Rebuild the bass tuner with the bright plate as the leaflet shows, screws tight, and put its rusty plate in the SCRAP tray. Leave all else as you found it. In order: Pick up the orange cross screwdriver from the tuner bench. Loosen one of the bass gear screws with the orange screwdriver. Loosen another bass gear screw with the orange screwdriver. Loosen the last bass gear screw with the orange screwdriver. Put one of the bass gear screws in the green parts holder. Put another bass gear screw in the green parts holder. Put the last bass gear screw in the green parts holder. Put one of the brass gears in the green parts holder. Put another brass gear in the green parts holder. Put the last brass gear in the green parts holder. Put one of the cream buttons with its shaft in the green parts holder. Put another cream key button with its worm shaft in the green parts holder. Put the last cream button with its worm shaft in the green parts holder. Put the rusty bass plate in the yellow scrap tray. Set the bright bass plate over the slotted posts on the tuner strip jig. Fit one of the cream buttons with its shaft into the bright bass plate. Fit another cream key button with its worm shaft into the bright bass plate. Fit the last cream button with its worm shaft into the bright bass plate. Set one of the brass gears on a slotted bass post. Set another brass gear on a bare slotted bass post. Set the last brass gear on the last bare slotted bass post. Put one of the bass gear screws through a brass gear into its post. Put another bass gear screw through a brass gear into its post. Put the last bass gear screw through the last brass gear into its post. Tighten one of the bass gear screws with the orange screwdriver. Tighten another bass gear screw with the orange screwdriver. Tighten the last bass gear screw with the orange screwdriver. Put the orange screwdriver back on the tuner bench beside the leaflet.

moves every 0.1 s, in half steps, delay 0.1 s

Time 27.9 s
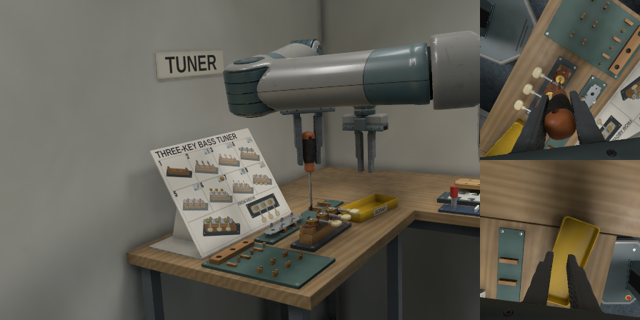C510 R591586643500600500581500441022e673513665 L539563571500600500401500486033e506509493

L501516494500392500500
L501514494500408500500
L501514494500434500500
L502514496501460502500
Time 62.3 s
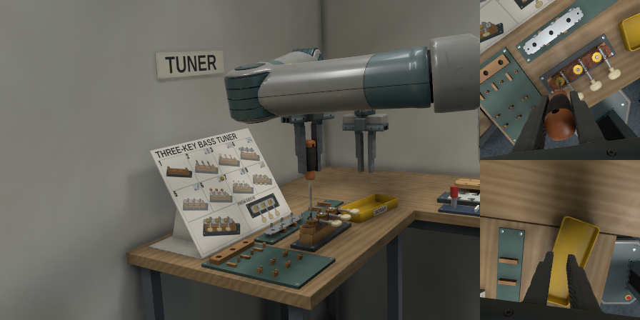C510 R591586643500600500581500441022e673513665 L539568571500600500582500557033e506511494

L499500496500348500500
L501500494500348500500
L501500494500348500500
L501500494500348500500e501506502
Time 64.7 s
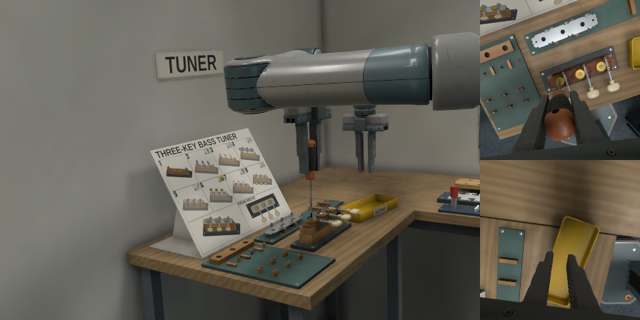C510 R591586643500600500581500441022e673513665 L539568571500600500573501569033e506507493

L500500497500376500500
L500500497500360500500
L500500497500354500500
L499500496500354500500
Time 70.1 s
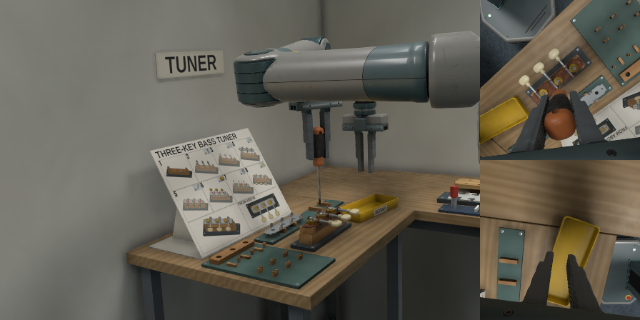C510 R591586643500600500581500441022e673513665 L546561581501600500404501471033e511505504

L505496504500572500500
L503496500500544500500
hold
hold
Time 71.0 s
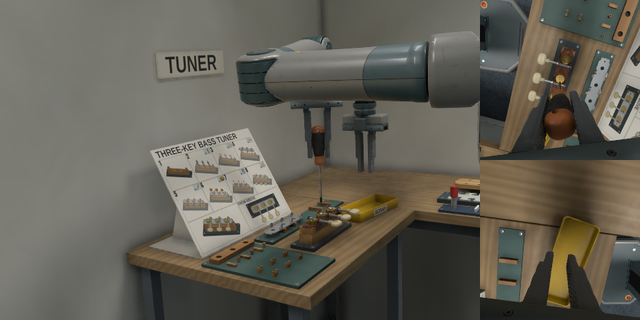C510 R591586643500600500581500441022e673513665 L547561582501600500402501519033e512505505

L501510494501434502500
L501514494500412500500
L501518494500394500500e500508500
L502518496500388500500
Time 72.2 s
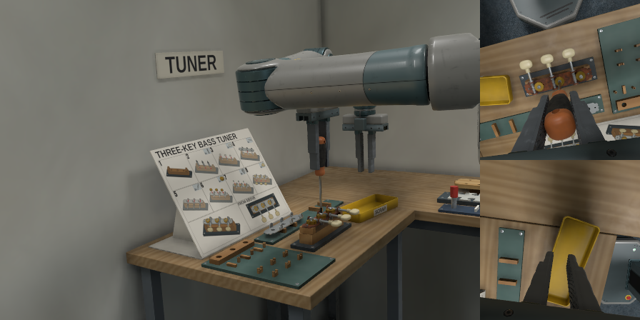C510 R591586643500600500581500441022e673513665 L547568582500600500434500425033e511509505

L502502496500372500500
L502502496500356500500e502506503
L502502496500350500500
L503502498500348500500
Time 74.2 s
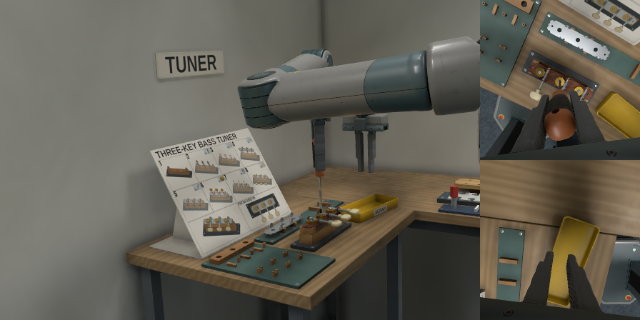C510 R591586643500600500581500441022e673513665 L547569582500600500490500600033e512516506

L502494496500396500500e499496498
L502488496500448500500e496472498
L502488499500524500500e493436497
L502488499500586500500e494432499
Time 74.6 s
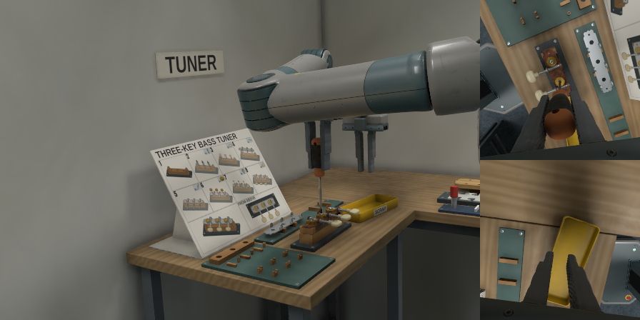C510 R591586643500600500581500441022e673513665 L547569582501600500433500574033e512516505

L500492497500628500500e496452498
L502496496500644500500e500478503
L500496497500650500500
L502498499500652500500
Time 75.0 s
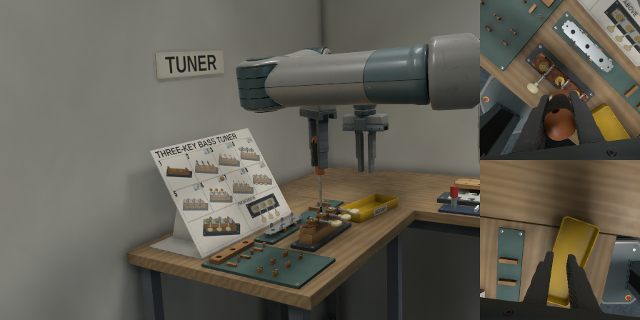C510 R591586643500600500581500441022e673513665 L547567582500600500483500599033e511508505

L503496498500652500500
L503496498500652500500
L504498495500652500500e502496503
L502498496500652500500
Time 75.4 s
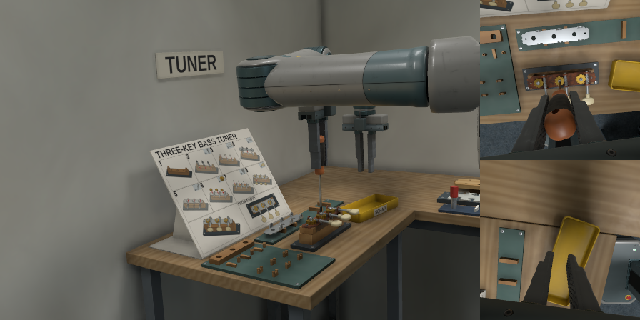C510 R591586643500600500581500441022e673514665 L547567582501600500563500578033e512508505

L502498496500652500500
L502500496500652500500
L502498496500652500500
L502498496500652500500e501496502
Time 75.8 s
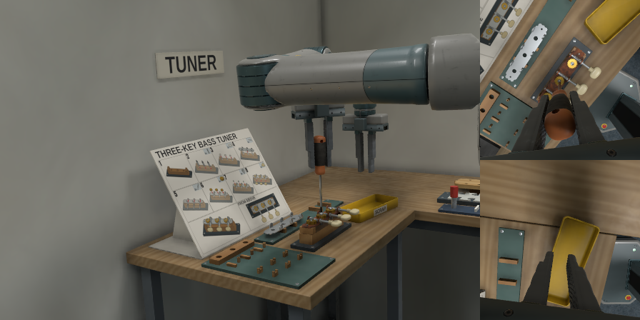C510 R591586643500600500581500441022e673513665 L547567582500600499600500504033e512507505

L501498494501652502500
L501498494501652502500
L499498496501654502500
L499498496500654500500
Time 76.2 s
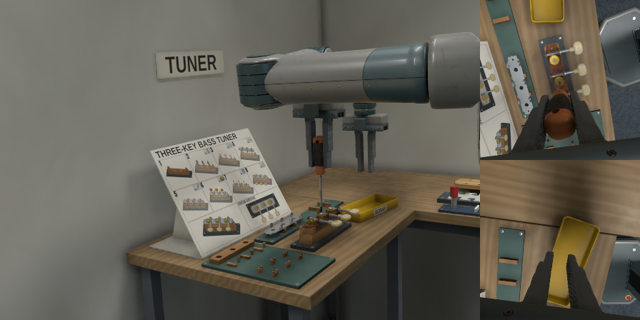C510 R591586643500600500581500441022e673513665 L548567582499600499569500428033e512507505

L499496496500652500500
L499498496500652500500
L500498497500650500500e499496498
L500498497500638500500
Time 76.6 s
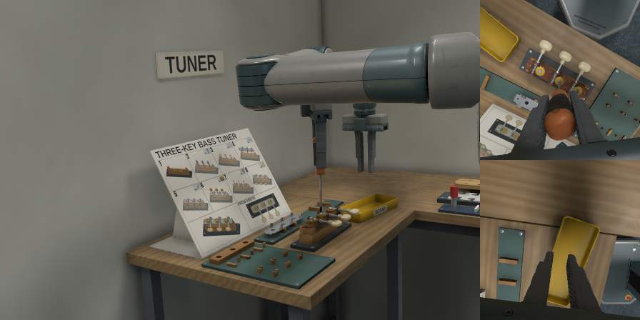C510 R591586643500600500581500441022e673513665 L547567582499600500491500400033e511507505

L500498497500618500500
L500502497500580500500
L500508497
L500510497
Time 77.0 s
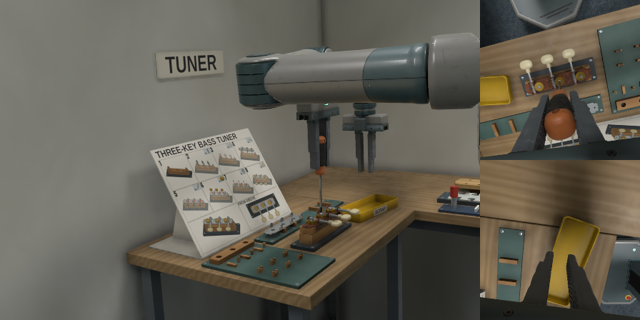C510 R591586643500600500581500441022e673513665 L547568582499600500430500429033e511506505

hold
L500502497500502500500
hold
hold
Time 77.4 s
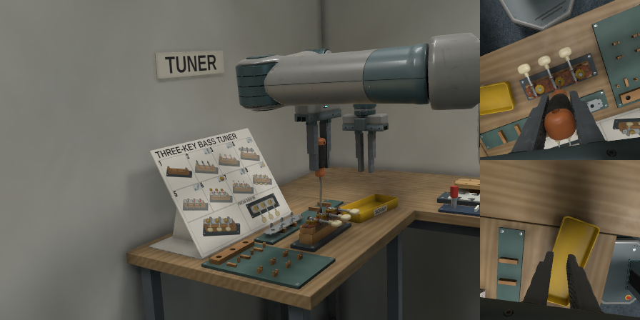C510 R591586643500600500581500441022e673513665 L547569582499600500425500434033e511507505

hold
L500502497500454500500
L502500496500408500500
L502500496500370500500
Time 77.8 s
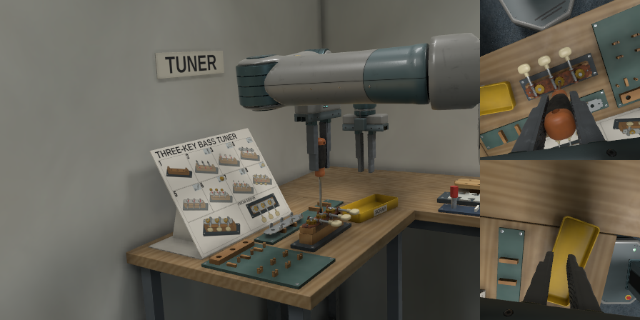C510 R591586643500600500581500441022e673513665 L547569582499600500427500432033e511507505

L502500496500356500500e501502502
L502500496500352500500
L502500496500350500500
L502500496500350500500
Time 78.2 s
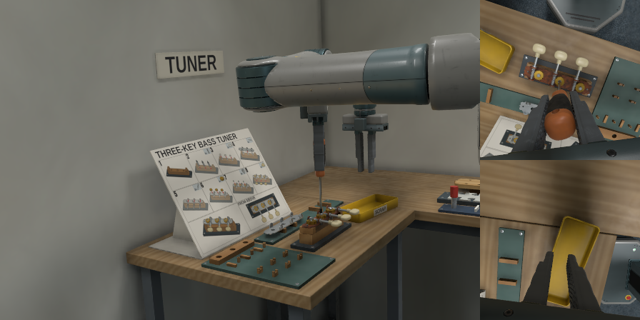C510 R591586643500600500581500441022e673513665 L547569582500600500493500400033e511508505

L502500499500348500500
L502500499500346500500e503504505
Re497506500 L502500499500344500500
L500500497500344500500
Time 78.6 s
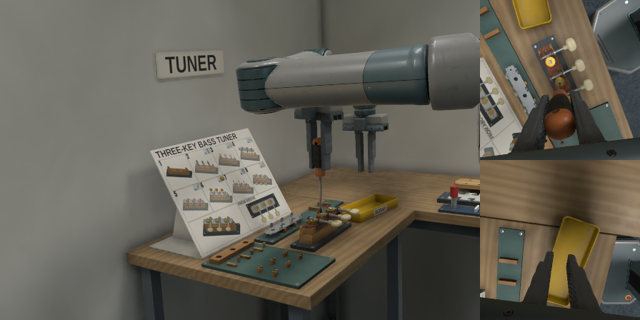C510 R591586643500600500581500441022e673513665 L547569582500600500570500428033e512509505

L500500497500346500500e502506503
L500500497500346500500
L500500497500346500500e501504502
L500500497500344500500
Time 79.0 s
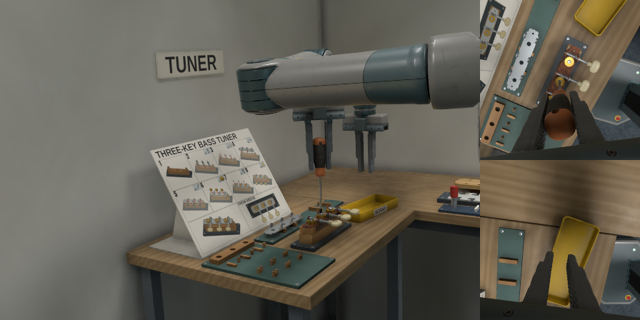C510 R591586643500600500581500441022e673513665 L547569582500600500600500507033e512509505

L500500497500344500500
L500500497499346498500e500502500
L500500497499348498500
L500500497500352500500
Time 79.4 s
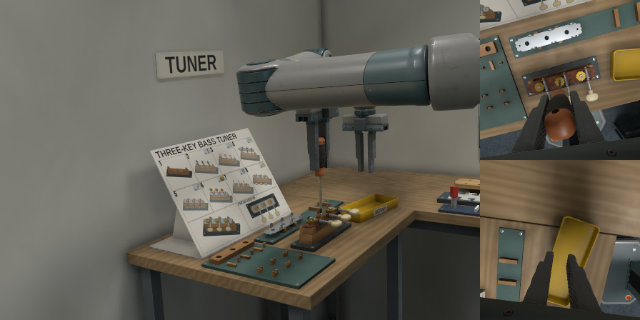C510 R591586643500600500581500441022e673514665 L547569582500600500559500580033e512510505

L500500497500352500500
L502500496500352500500
L501500494500352500500
L501498494500374500500
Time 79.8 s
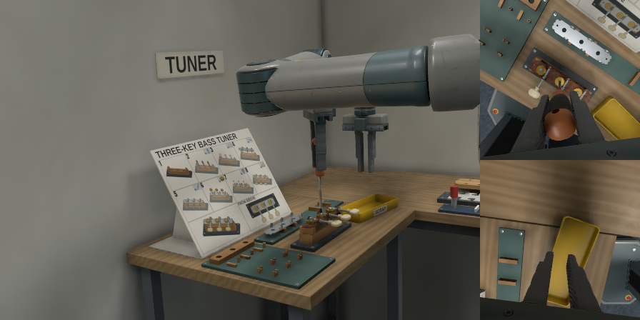C510 R591586643500600500581500441022e673514665 L547569582501600500481500598033e512510505

L501492494500416500500
L502488496500480500500
L502488499500552500500e500490500
L502490499500606500500e501488502
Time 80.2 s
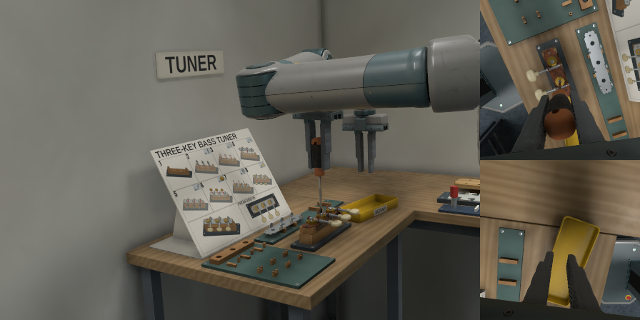C510 R591586643500600500581500441022e673514665 L547568582501600500433500574033e512511505

L502494499500638500500e501492502
L503496498500648500500
L502498496500652500500
L502498496500652500500
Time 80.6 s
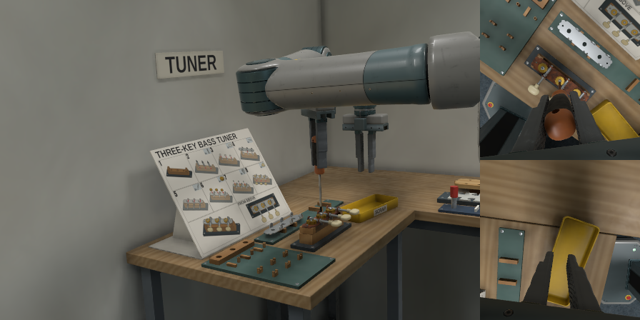C510 R591586643500600500581500441022e673513665 L547567582501600500492500600033e512510505

L502498496500652500500
L502498496500652500500e501494502
L502498496500652500500
L502498496500652500500
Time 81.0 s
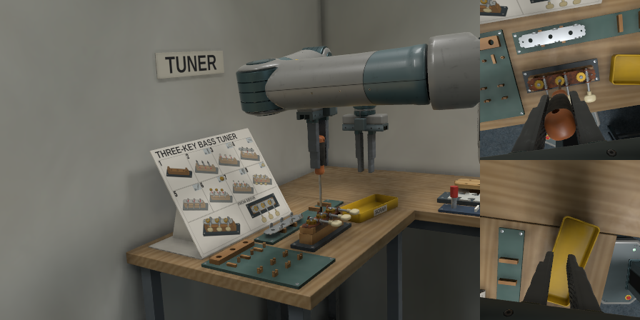C510 R591586643500600500581500441022e673513665 L547567582500600499569500572033e512509505

L502498496500652500500
L502498496500652500500
L500496497500652500500
L500496497500652500500
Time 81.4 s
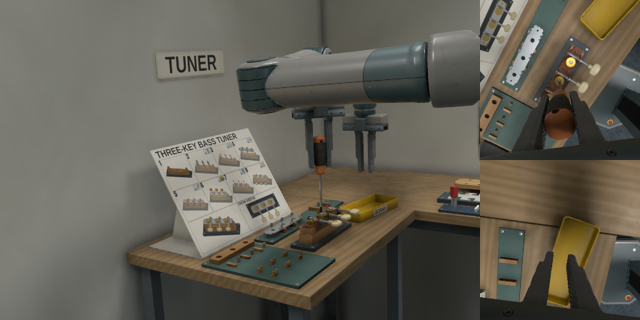C510 R591586643500600500581500441022e673513665 L547567582500600499600500496033e512509505

L500496497500652500500
L502498496500652500500e499494498
L501498494500652500500
L499498496502652499500
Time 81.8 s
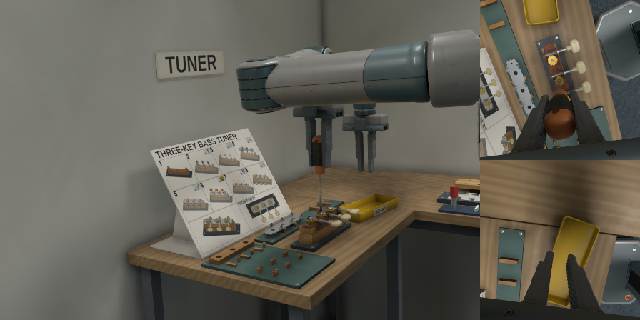C510 R591586643500600500581500441022e673513665 L547567582500600499563499422033e512508506

L499496496502652499500
L500498497502652499500
L500498497501646502500
L500498497501634502500
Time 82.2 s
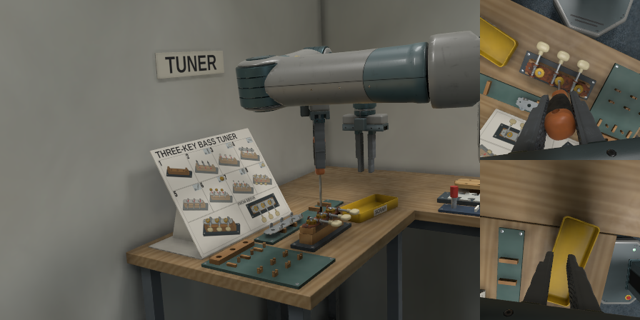C510 R591586643500600500581500441022e673513665 L547567582500600500483500401033e511508505

L500500497500606500500
L500506497500566500500
L500510497
hold
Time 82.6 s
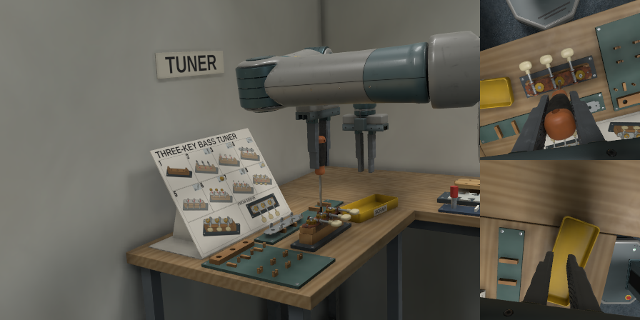C510 R591586643500600500581500441022e673513665 L547568582500600500427500431033e511508505

hold
hold
L500502497500454500500e500500500
L500500497500408500500
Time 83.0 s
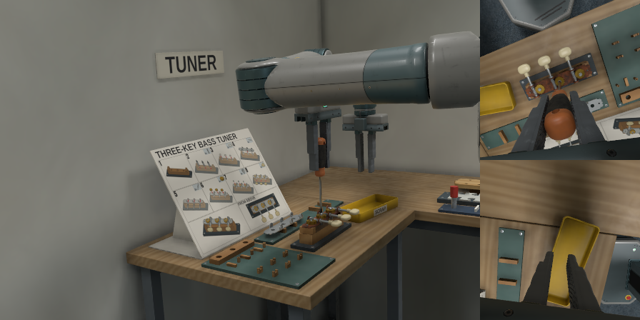C510 R591586643500600500581500441022e673513665 L547569582499600500424500435033e511509505

L500500497500370500500
L500500497500356500500
L502500496500352500500e501504502
L502500496500350500500
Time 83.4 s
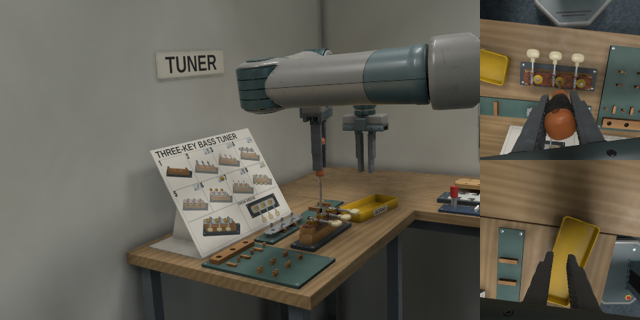C510 R591586643500600500581500441022e673514665 L547569582499600500472500404033e511509505

L502500496500350500500
L500500497500348500500
L500500497500346500500e503506505
L502500499500344500500
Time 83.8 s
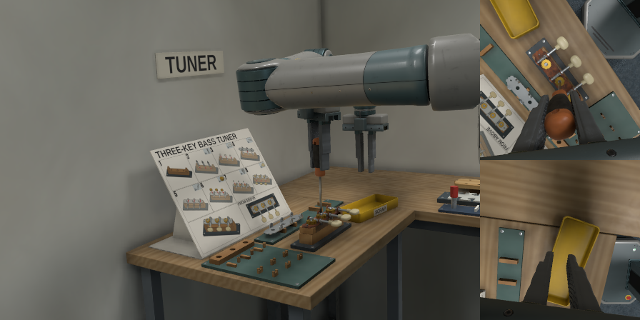C510 R591586643500600500581500441022e673514665 L547569582500600500552500415033e512509505

L502500499498342501500
L500500497500344500500e502506503
L500500497500344500500
L500502497500346500500
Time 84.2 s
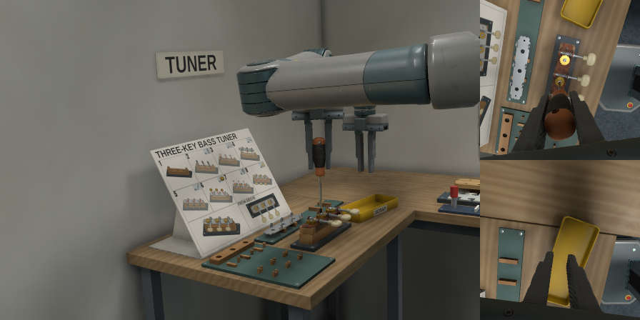C510 R591586643500600500581500441022e673513665 L547568582500600499599500485033e512510506

L500500497500346500500e501508502
L500500497500346500500
L502500496500346500500
L500500497500348500500e501506502
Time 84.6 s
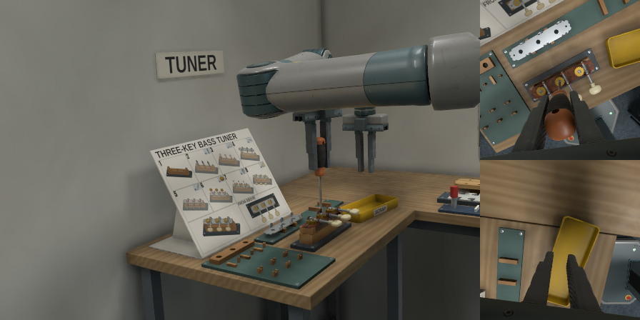C510 R591586643500600500581500441022e673513665 L547568582500600500575500566033e512511505

L500500497500350500500
L500500497500352500500
L502500496500352500500
L502500496500352500500e501506502
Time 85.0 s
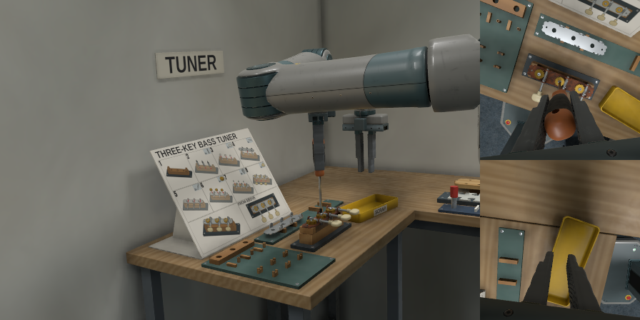C510 R591586643500600500581500441022e673514665 L547568582500600500501500600033e512512505

L502498496500374500500
L502492496502416499500
L502488496502480499500e498472501
Re496496501 L500488497500552500500e498462501
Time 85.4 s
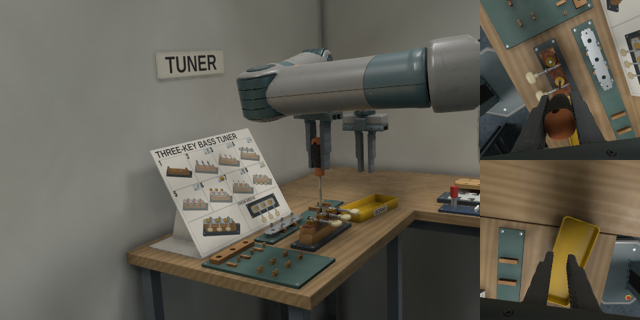C510 R591586643500600500581500441022e673514665 L547568582500600500435500576033e512513505

L500490497500606500500e500462503
L502494496500638500500
L502496496500648500500
L502496496500652500500
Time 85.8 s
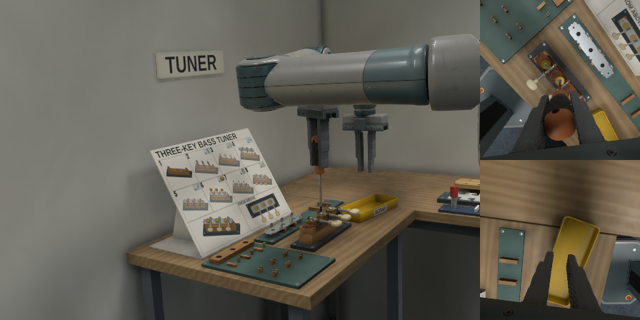C510 R591586643500600500581500441022e673514665 L547567582501600500471500596033e511507505

L500496497500652500500
L503498498500652500500e502496503
L502498496500652500500
L502498496500652500500
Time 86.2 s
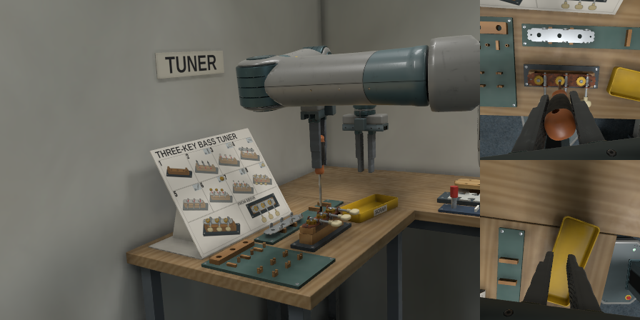C510 R591586643500600500581500441022e673514665 L547567582501600500553500585033e511507505

L502500496500652500500
L500498497500652500500
L500498497500652500500
L500498497500652500500e501498502
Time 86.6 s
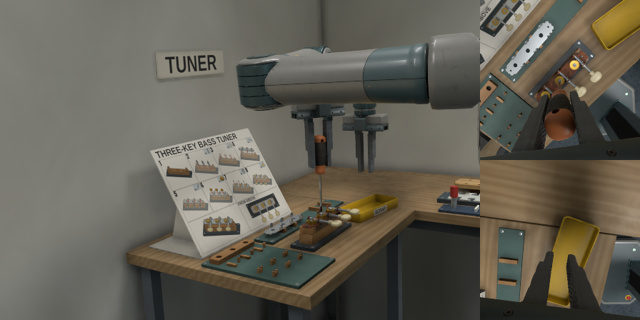C510 R591586643500600500581500441022e673513665 L547567582500600499599500517033e512507505

L502498496500652500500
L501498494501652502500
L501498494501652502500
L499498496500652500500
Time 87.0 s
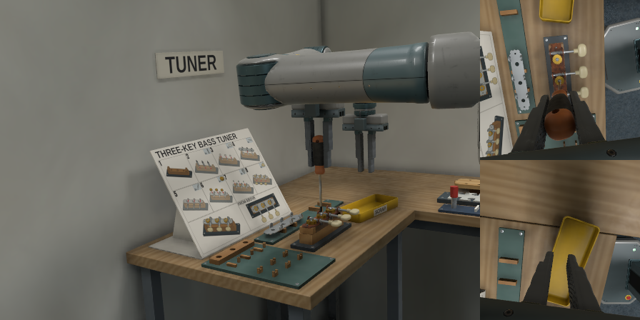C510 R591586643500600500581500441022e673513665 L547567582500600499578500437033e512507505

L500496497500652500500e499494498
L500496497500652500500
L500498497500652500500
L500498497500646500500
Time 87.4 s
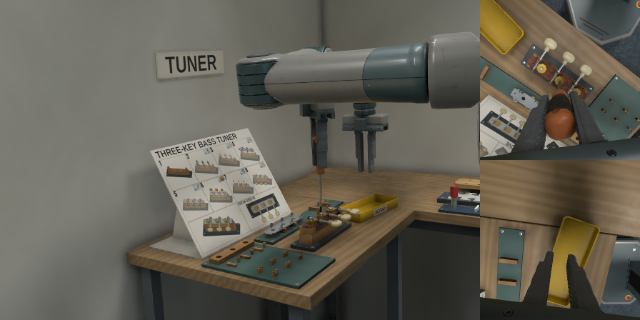C510 R591586643500600500581500441022e673513665 L547567582499600500504500400033e511506505

L499498498500632500500
L500500497502604499500
L500506497502566499500
L500510497
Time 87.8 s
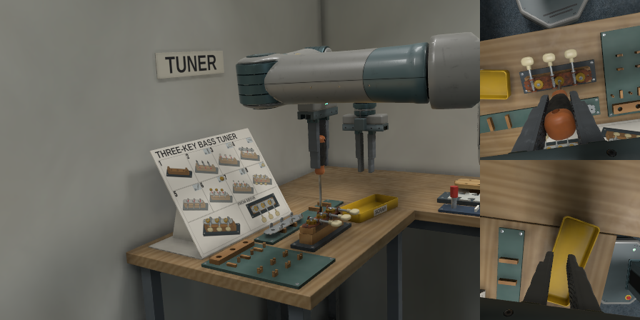C510 R591586643500600500581500441022e673513665 L547567582499600500434500424033e511507505

hold
hold
hold
hold
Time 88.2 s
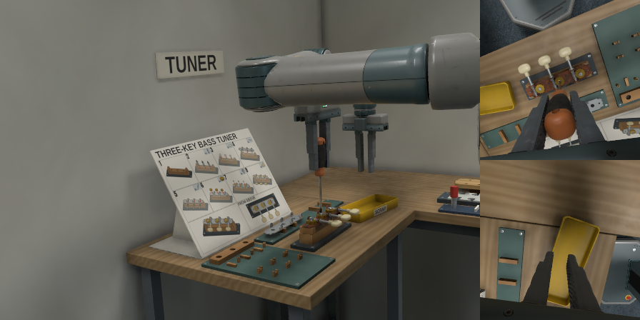C510 R591586643500600500581500441022e673513665 L547568582500600501425500434033e511508504

L502502496500454500500
L502502496500408500500e501500502
L502500496500370500500
L500500497500356500500
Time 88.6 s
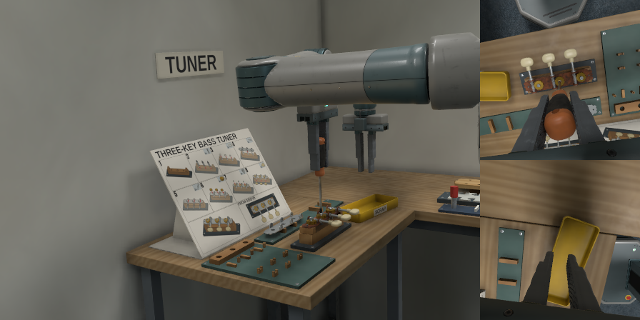C510 R591586643500600500581500441022e673513665 L547568582500600500445500416033e511508505

L500500497500352500500
L500500497500352500500e502504503
Re496504501 L502500496500350500500
L502500496500346500500e505500507
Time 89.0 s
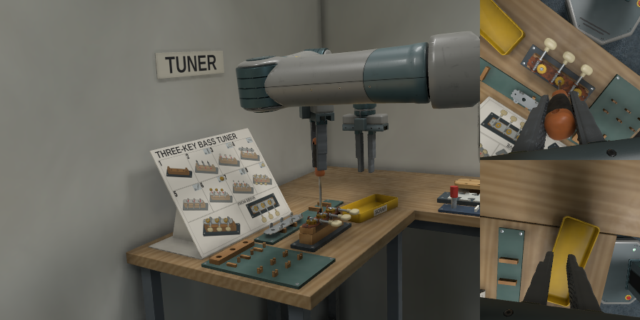C510 R591586643500600500581500441022e673512665 L547568582500600500523500403033e511508505

Re496510501 L503500498498346501500
L502500499498344501500e503502505
L502502499500346500500
L500500497500346500500
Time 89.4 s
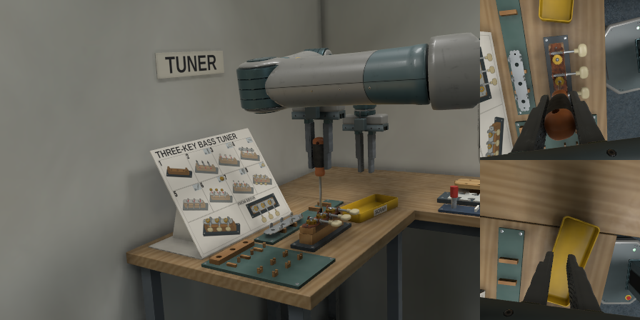C510 R591586643500600500581500441022e673513665 L547568582500600499589500455033e512508505

L500500497500346500500e500500500
L500500497500344500500
L500500497500344500500
L500500497500344500500
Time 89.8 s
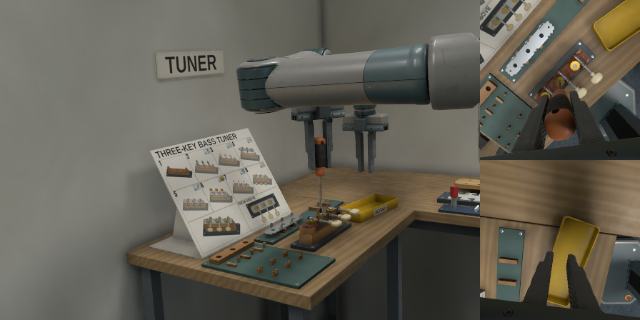C510 R591586643500600500581500441022e673513665 L547568582500600500592500538033e512508505

L500500497500346500500
L500500497500348500500
L500500497500352500500e501504502
L502500496500352500500
